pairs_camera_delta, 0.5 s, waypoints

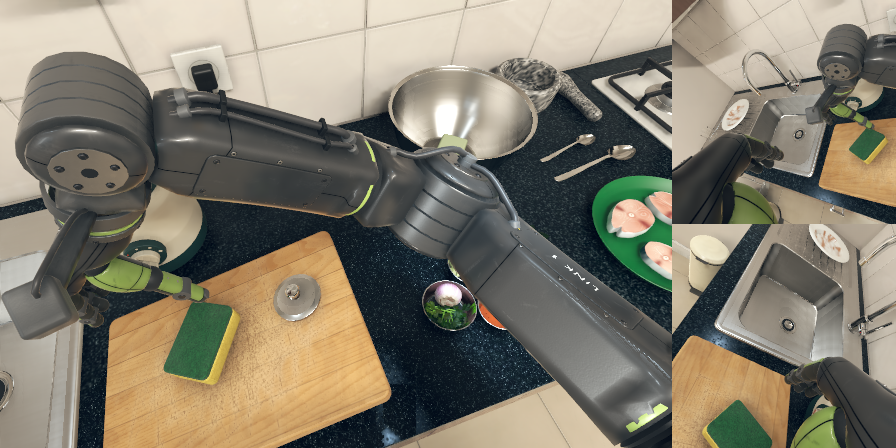R -196 81 393, 25 54 80, -97 20 16, 96, tips 15 -12 123, 21 106 124, 4 106 126, -12 107 122, -28 104 102. L -89 113 101, 3 58 81, 89 35 -28, 96, tips 15 12 123, 21 -106 124, 4 -106 125, -13 -107 122, -28 -104 102. Camera 573, -3 -58 -82

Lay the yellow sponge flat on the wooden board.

done
